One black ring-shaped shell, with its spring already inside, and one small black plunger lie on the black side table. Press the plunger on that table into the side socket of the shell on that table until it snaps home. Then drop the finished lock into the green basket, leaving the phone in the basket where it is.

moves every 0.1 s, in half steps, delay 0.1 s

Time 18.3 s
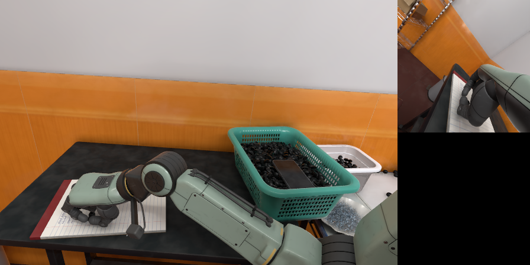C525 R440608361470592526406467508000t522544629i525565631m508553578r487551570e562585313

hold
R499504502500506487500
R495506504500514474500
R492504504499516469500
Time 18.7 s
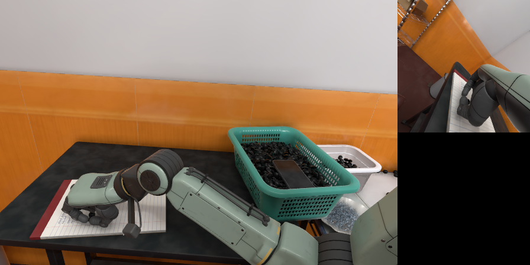C525 R440609362480594527404476513000t522544629i525565631m508553578r487551570e557583314

R494506505499516469500
R495504506498514473500
R496500505497510480500
R499498502499506489500
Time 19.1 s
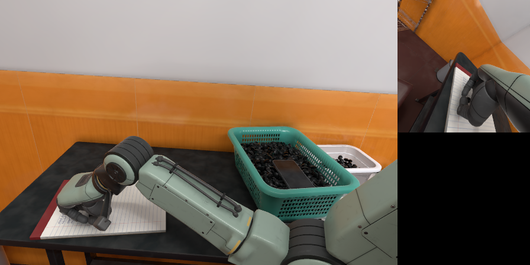C525 R440610363502597526403496523000t522544629i525565631m508553578r487551570e546578316

hold
hold
hold
hold
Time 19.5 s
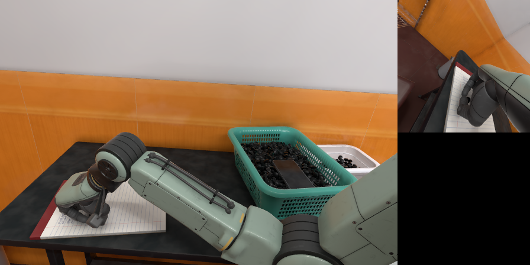C525 R440610363504597526403498524000t522544629i525565631m508553578r487551570e545578316

hold
hold
hold
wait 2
R500500503
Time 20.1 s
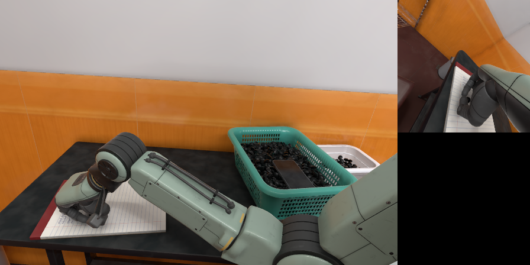C525 R440610363504597526403498524000t522544629i525565631m508553578r487551570e545578316

R500502507
hold
hold
R499502502
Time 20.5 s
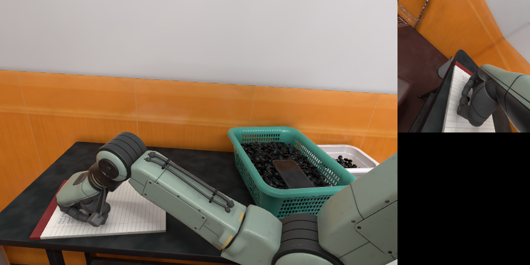C525 R440611364504597526403498524000t522544629i525565631m508553578r487551570e545577316

hold
R499500502
R499498502
hold
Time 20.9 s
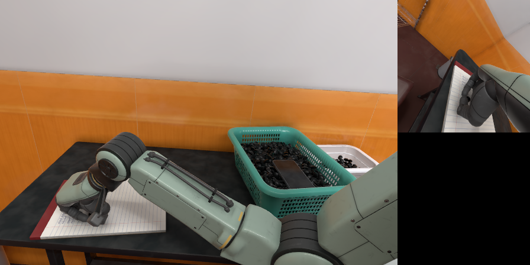C525 R440611364504597526403498524000t522544629i525565631m508553578r487551570e545577317

R497502500
R497500500
hold
R499500502
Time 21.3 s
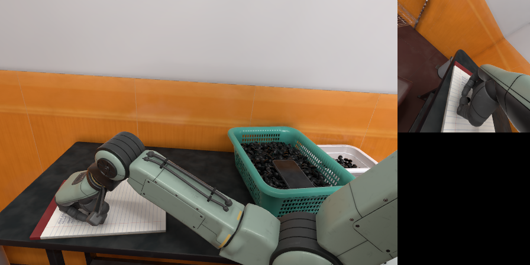C525 R439611365504597526403498524000t522544629i525565631m508553578r487551570e544577317

R499502502502498501500
R499500502502494501500
R500498500500490500500
R502498501500486500500
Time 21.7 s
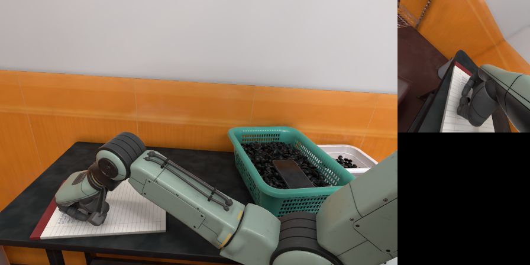C525 R439611365503596526402497520000t522544629i525565631m508553578r487551570e545577317

R500502503500482500500
R500502503500480500500
R503498502500480500500
R502498501500488500500
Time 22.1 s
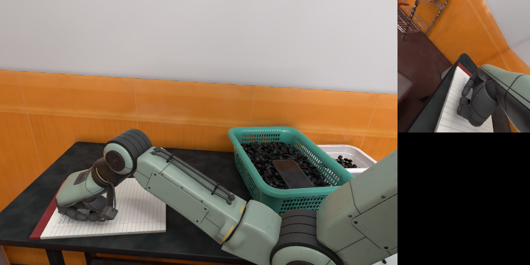C525 R439611365499596527400498505000t522544629i525565631m508553578r487551570e546577319

hold
R500500500
hold
hold
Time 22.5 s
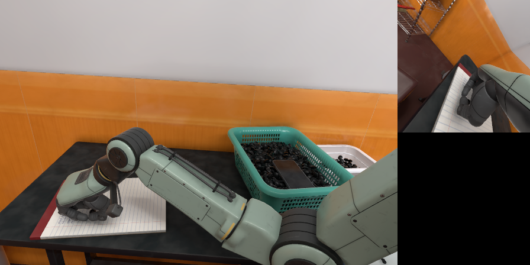C525 R439611365499596527400498504000t522544629i525565631m508553578r487551570e546577319

hold
hold
hold
hold
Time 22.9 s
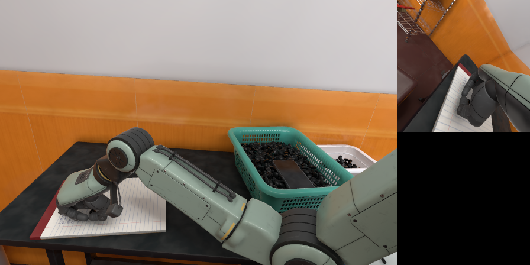C525 R439611365499596527400498504000t522544629i525565631m508553578r487551570e546577319

hold
hold
R502500501500508500500
R502498501500518500500
R503498500500522500500
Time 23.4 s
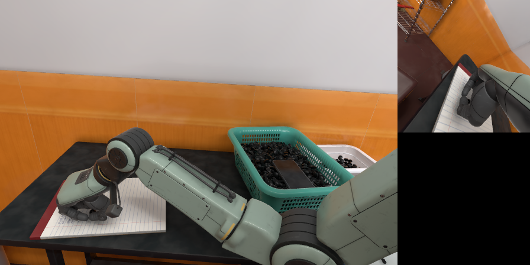C525 R439611366500596527400498509000t522544629i525565631m508553578r487551570e546577319

R503498500500522500500
R500500500500516500500
R500500500500510500500
hold
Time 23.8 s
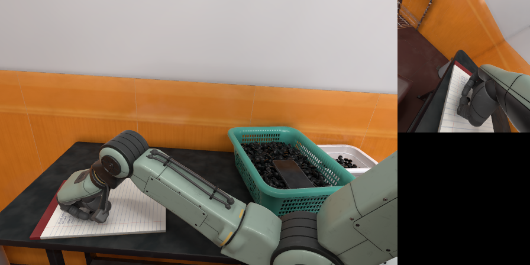C525 R439611366503597526403497522000t522544629i525565631m508553578r487551570e545577317

hold
hold
hold
hold
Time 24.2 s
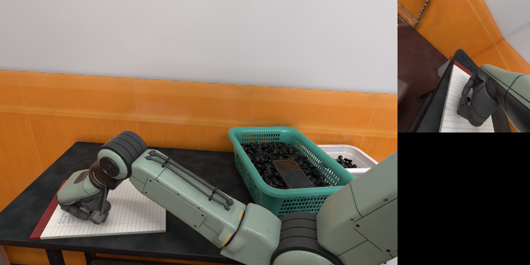C525 R440611366504596526403497524000t522544629i525565631m508553578r487551570e545577317

hold
hold
hold
hold
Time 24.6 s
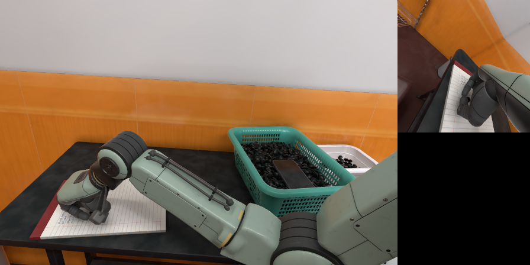C525 R440611366504596526403497523000t522544629i525565631m508553578r487551570e545577317

hold
R500500503
hold
hold
hold
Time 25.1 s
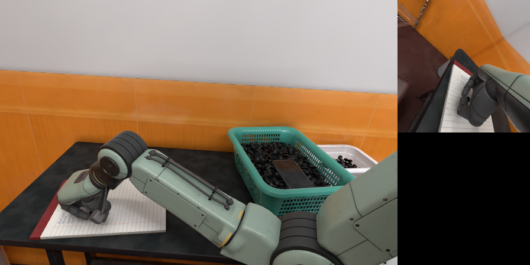C525 R440611366504596526403498523000t522544629i525565631m508553578r487551570e545577317

hold
hold
hold
hold
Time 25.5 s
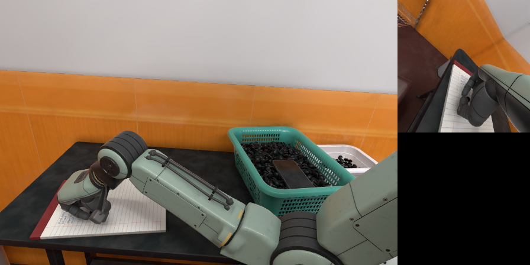C525 R440611366504596526403497523000t522544629i525565631m508553578r487551570e545577317

hold
hold
hold
R500500503
hold
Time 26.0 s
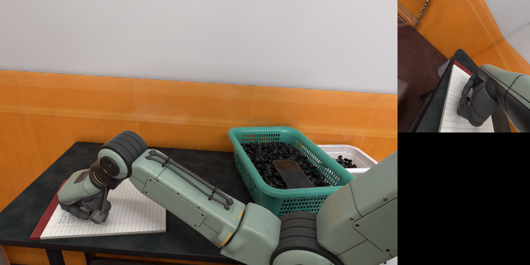C525 R440611366504596526403498523000t522544629i525565631m508553578r487551570e545577317

hold
hold
hold
hold
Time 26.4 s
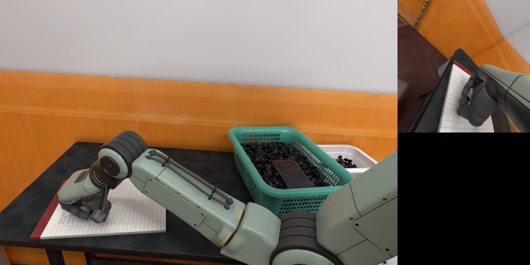C525 R440611366504596526403497523000t522544629i525565631m508553578r487551570e545577317

hold
hold
hold
hold
